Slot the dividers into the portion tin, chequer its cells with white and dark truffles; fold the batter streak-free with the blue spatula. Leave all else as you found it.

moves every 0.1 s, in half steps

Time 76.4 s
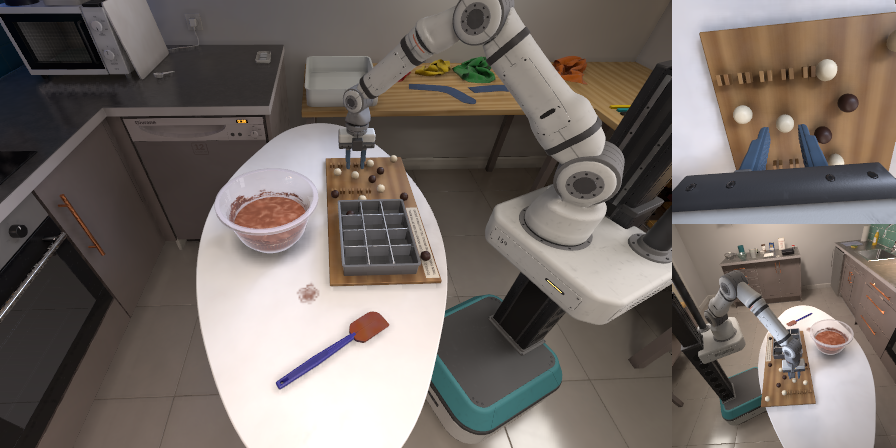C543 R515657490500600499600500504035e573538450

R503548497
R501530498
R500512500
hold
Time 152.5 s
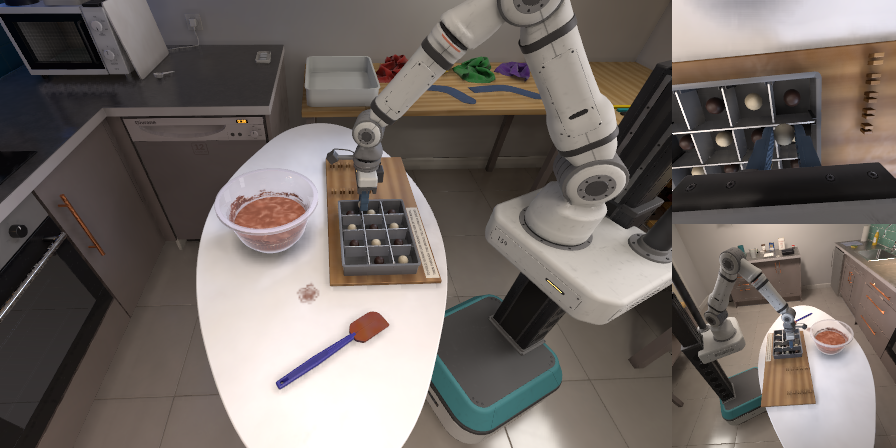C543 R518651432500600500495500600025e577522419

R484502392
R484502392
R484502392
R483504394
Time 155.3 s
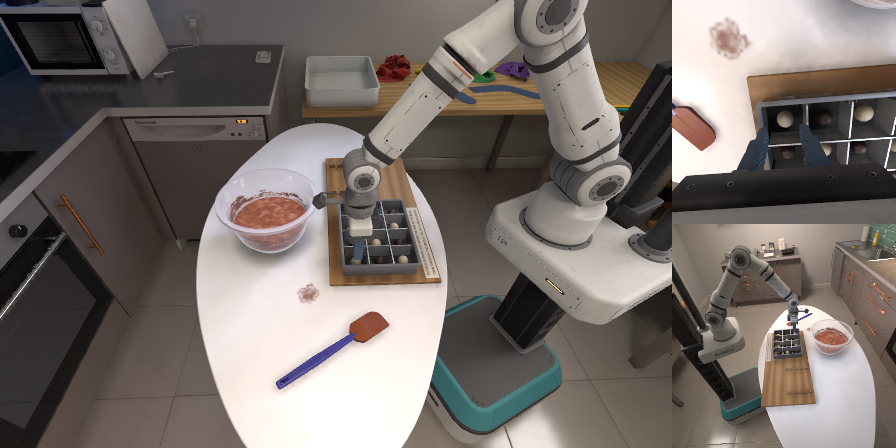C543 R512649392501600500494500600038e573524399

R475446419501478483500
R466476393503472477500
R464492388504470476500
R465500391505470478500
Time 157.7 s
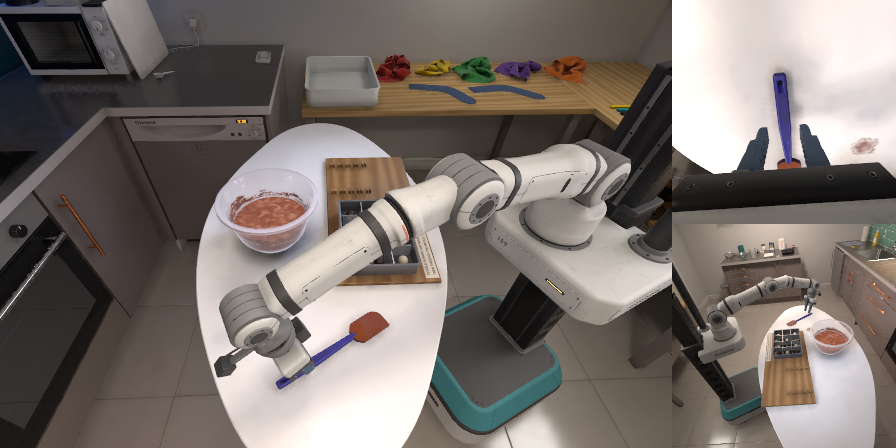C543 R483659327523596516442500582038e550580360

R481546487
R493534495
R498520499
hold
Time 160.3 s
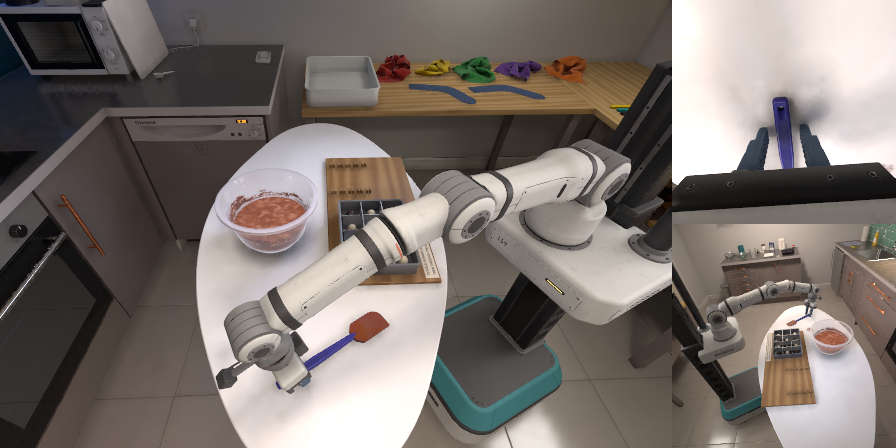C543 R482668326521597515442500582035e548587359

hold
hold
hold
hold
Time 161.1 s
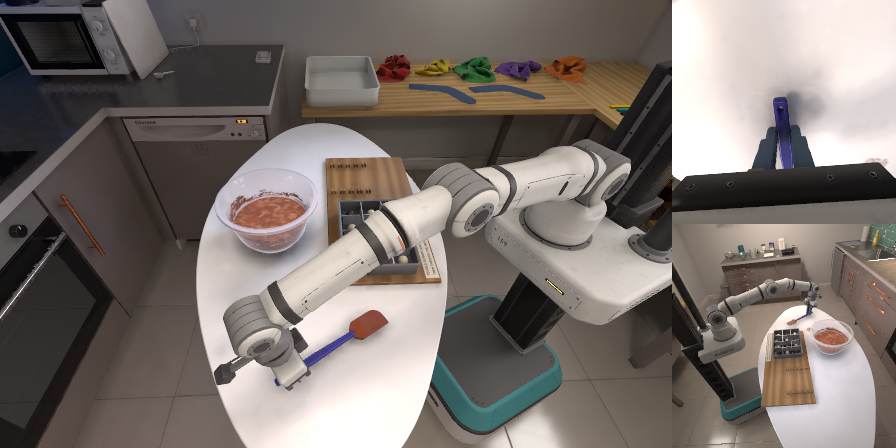C543 R481664326519597515443499582016e549584360

R468420538504508521500
R457400553502510529500
R453394562502512536500
R456390564502512540500
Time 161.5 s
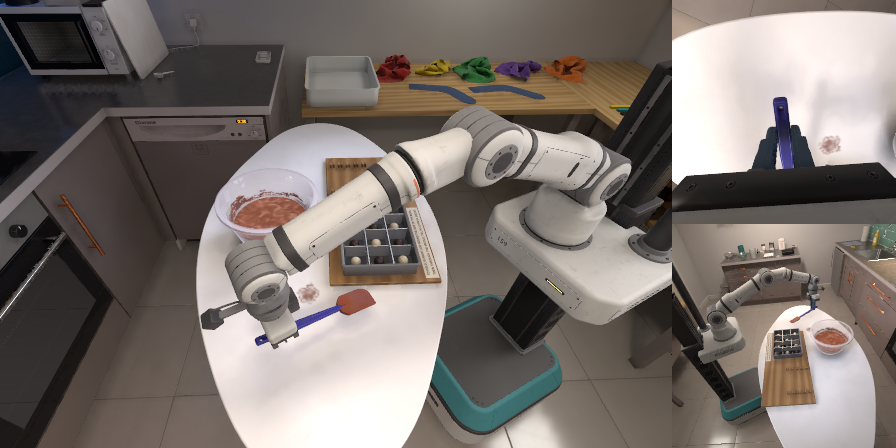C543 R472644337498599515451486586016e553563366

R463388560501510542500
R470386557499508541500
R475384557497506542500
R482386555495504541500
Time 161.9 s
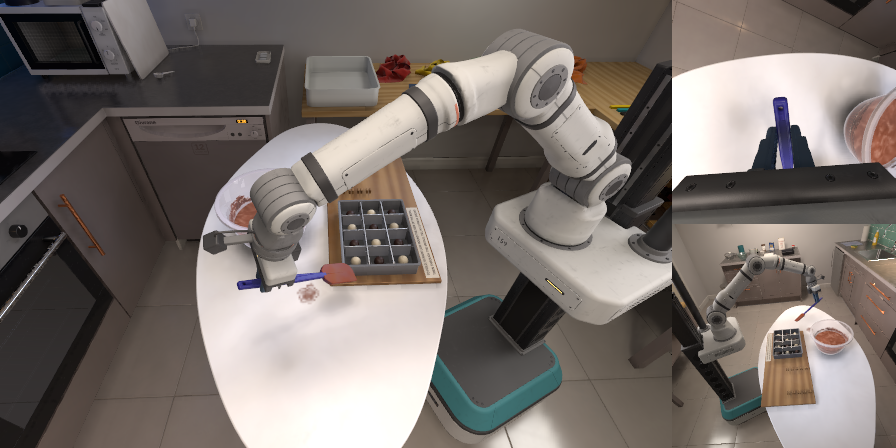C543 R466621349469594514462474589016e563540374

R488386556493504541500
R493388560493502541500
R497390562490502542500
R500394564489500541500
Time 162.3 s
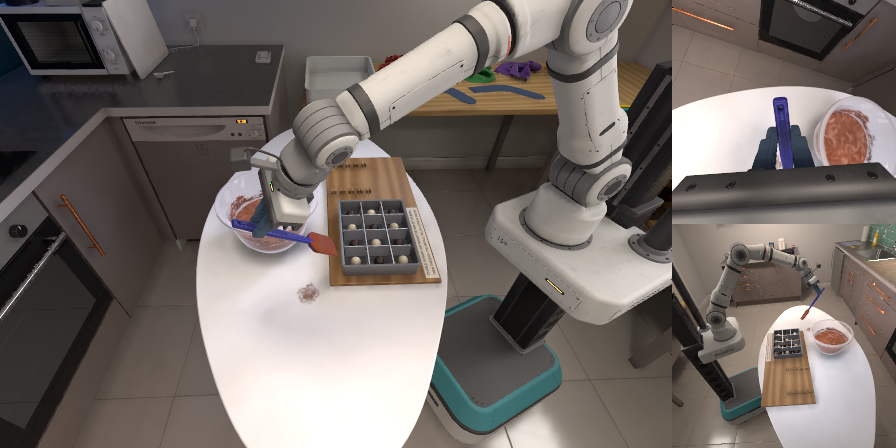C543 R465598361443582509472470591016e579522384

R504400565487498538500
R502412569488498536500
R499422572486500536500
R495436575487498534500
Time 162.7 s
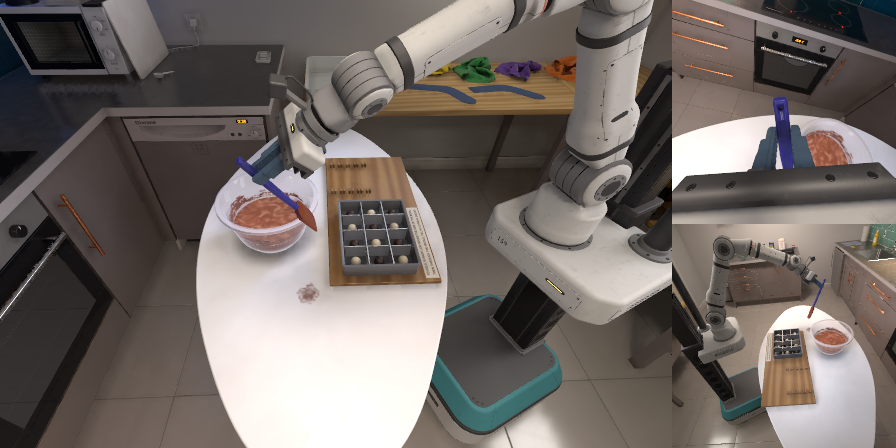C543 R465580376423564501479473594016e593512394

R491448579487498529500
R486460581486498527500
R481466583484496526500
R480472585485496524500
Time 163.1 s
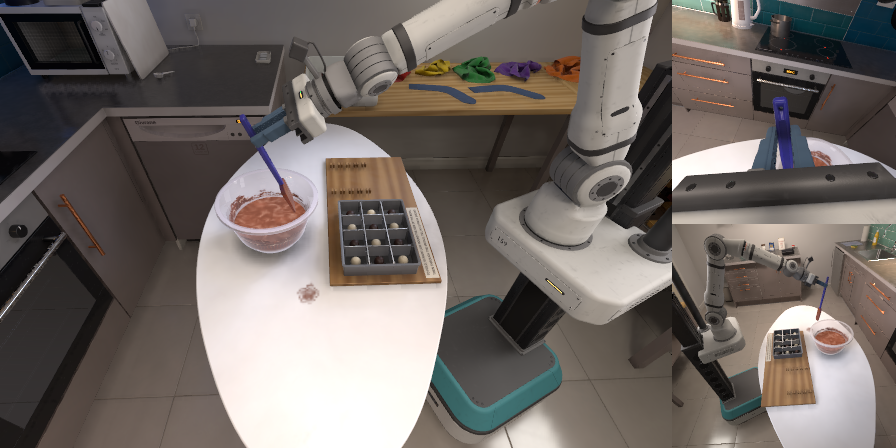C543 R462573392412548493481478596016e598509402

R479476587486494522500
R475480585485492520500
R475488585484490517500
R476502579484488512500
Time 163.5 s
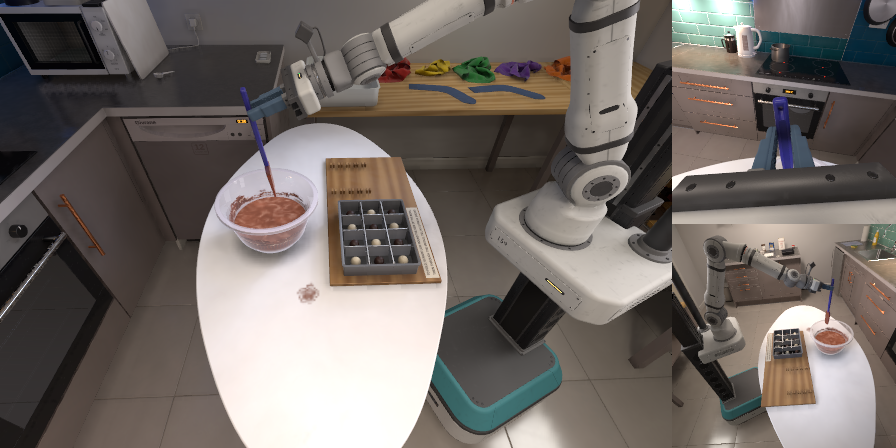C543 R457569410408535483477486596016e596510409

R480518570483486510500
R484542561482484505500
R487560553481482503500
R496576540485484500500
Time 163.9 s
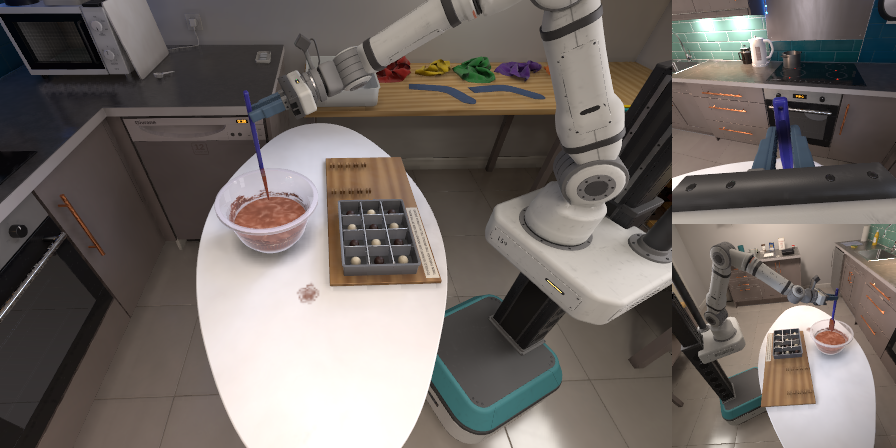C543 R454579422410529468466498594016e586516418

R505588528489488500500
R514592517493492501500
R519590513
R521588507499500502500
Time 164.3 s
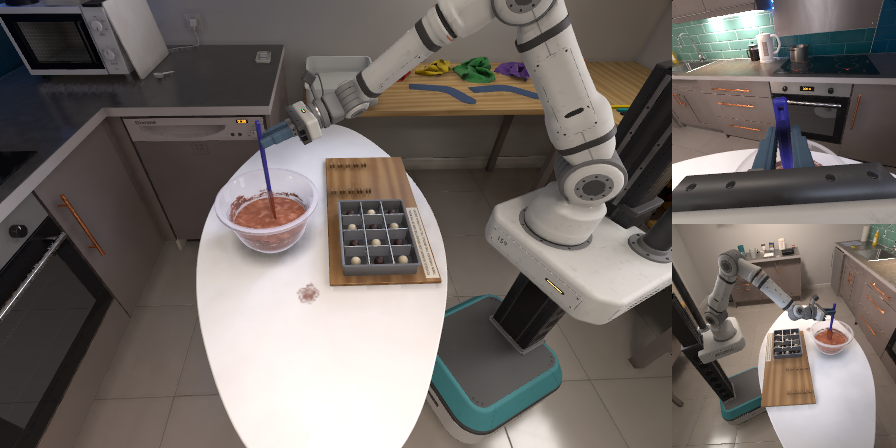C543 R457598425411527463461502592016e578522425

R521586503
R517570501
R512546503502500501500
R506522501
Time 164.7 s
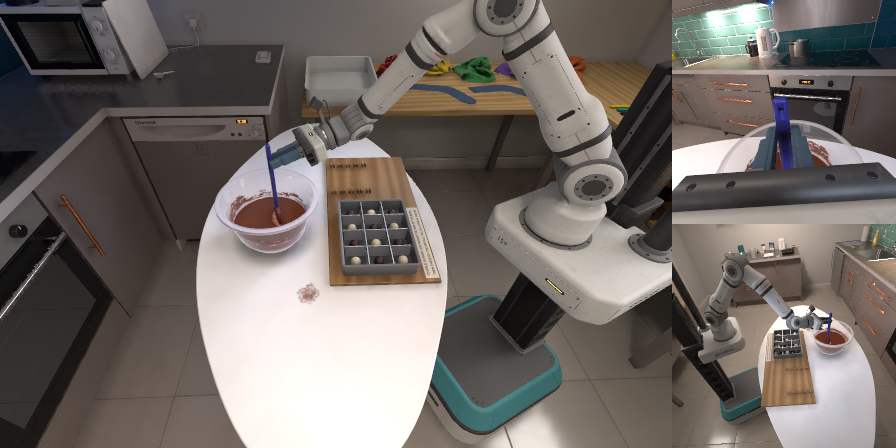C543 R460610426411526463462500592017e573527427

hold
hold
hold
hold
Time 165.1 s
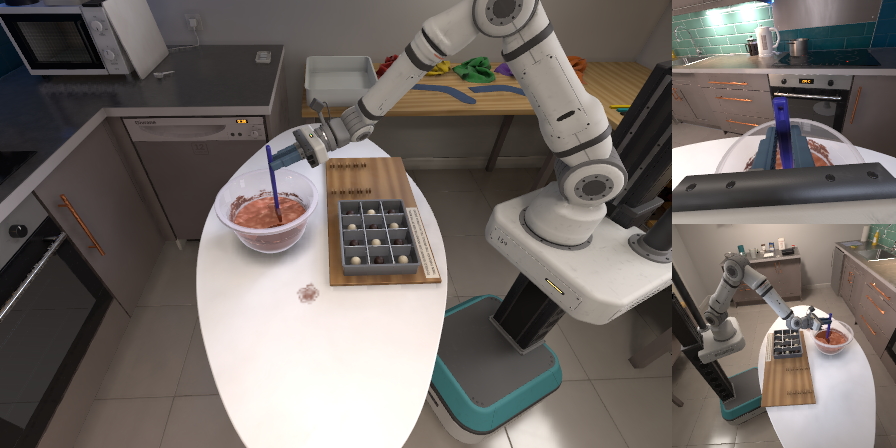C543 R460611426411526463462500592017e572528427

hold
hold
R514500504501502498500
R526502509502504495500
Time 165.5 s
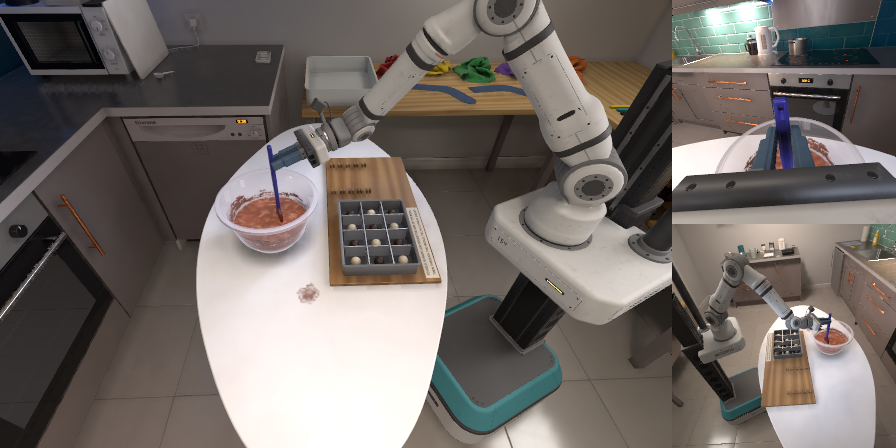C543 R461611426411527464463500593017e573527427

R532502523503506493500
R521502536502508495500
R489502541501512498500
R453500538498514504500
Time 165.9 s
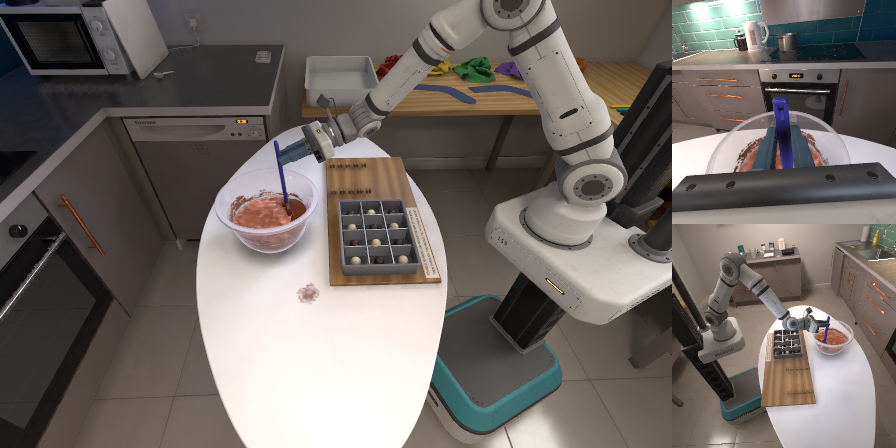C543 R462611433409530470469500595017e575525429

R433500523499514506500
R431500509499516508500
R436498487499516508500
R439498469498516510500
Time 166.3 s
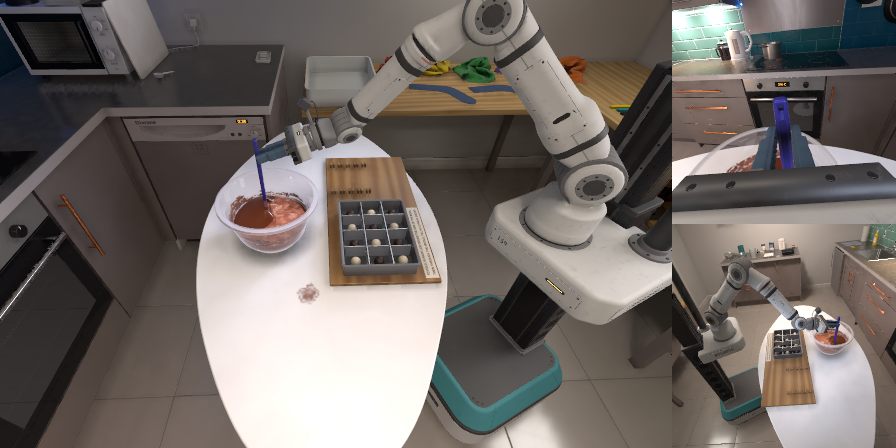C543 R449611433405525480479500598017e568531427

R448500451499516508500
R459500438499514508500
R488498429498512504500
R512498429499512502500
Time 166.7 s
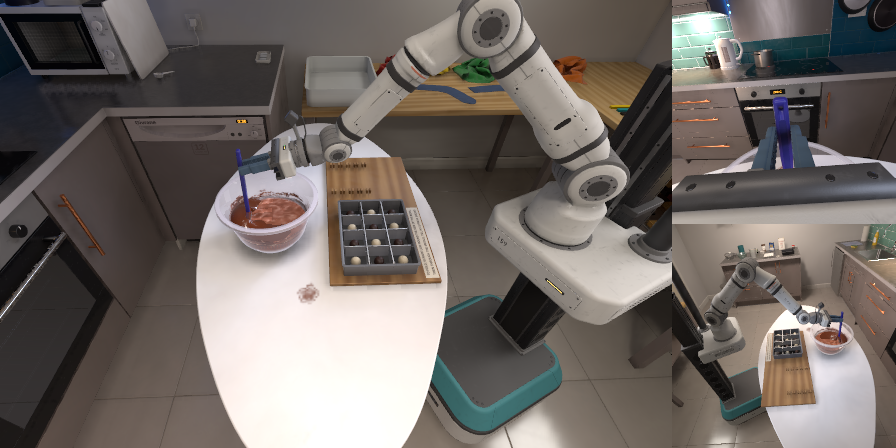C543 R443611421403522489489500599017e564533418

R538496438499514497500
R553498449498514495500
R564498469499514493500
R567500486500514491500
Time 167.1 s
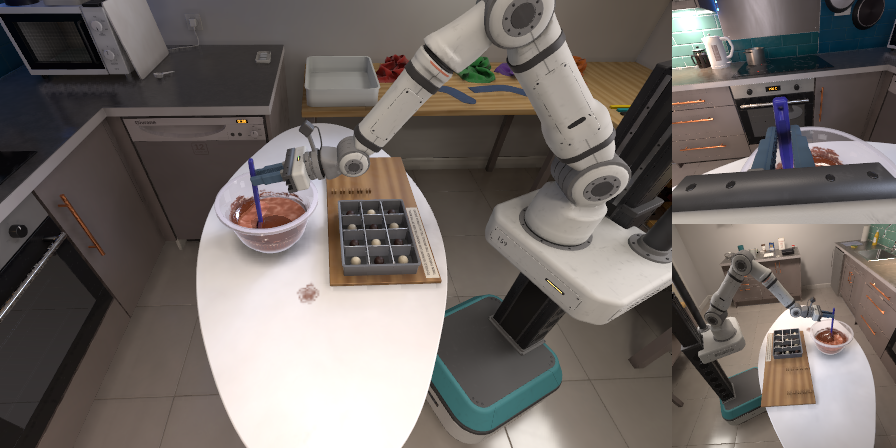C543 R453611412403524500500500600017e569527410

R567500508498516490500
R564500524500516491500
R557500545500514491500
R546500560499514493500
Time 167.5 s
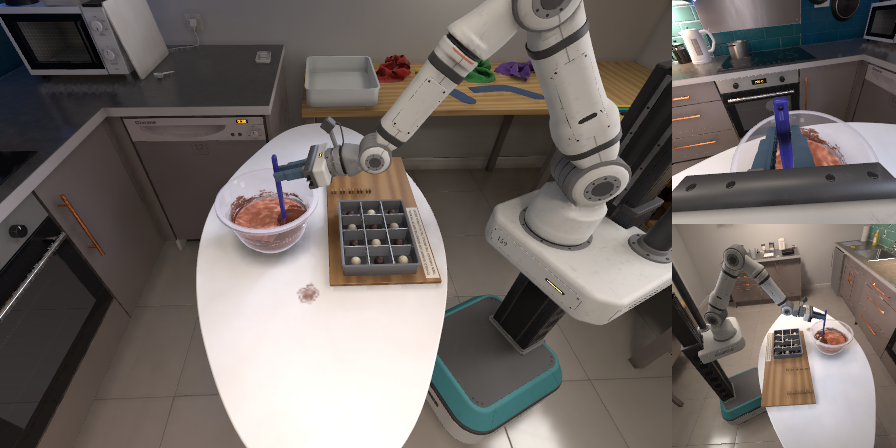C543 R466611418405530510510500599017e577521409

R519500570499512497500
R493500571502512501500
R466502566503514503500
R452500555503516508500
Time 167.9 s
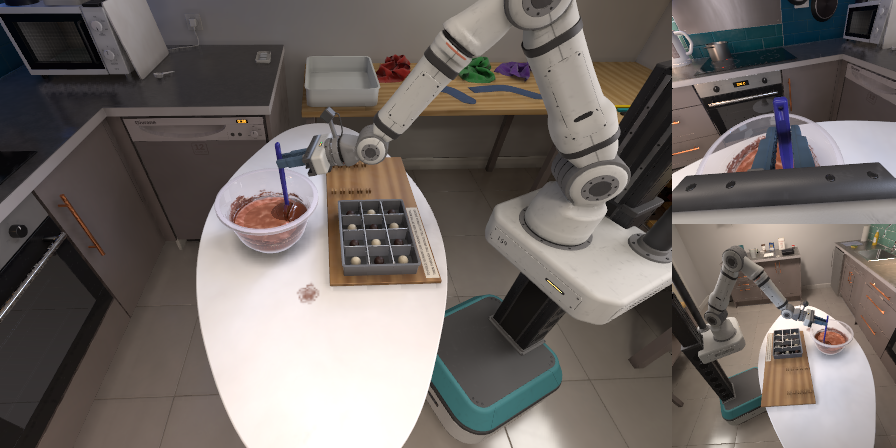C543 R463611432406529519519500598017e577521413

R441498535502516510500
R435498519502516510500
R433498499502516510500
R435500480503516508500
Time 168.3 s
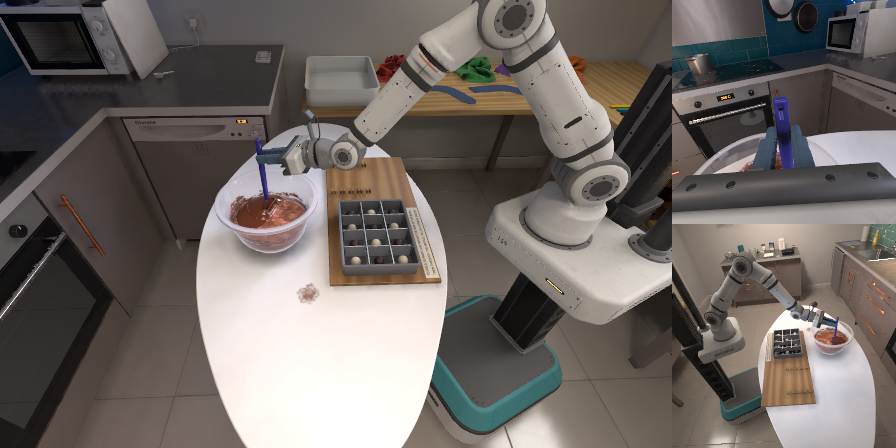C543 R450611435407523530531500595017e568528413

R448500464502514505500
R469498451501512503500
R509496454498512499500
R543498462497512497500
